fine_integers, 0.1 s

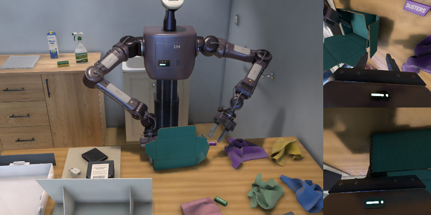R 509 -107 23, 63 8 -78, -13 99 0, 9. L 461 211 123, 37 -55 -75, -8 79 -61, 53. Base. Camera 1869 -144 1067, -88 5 -48, 5 100 1
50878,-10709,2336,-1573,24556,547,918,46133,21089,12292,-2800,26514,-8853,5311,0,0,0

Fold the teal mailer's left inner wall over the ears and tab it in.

50531,-10591,1518,-1514,24303,607,732,45823,22008,9694,-3206,26021,-8774,5311,6,3,-2
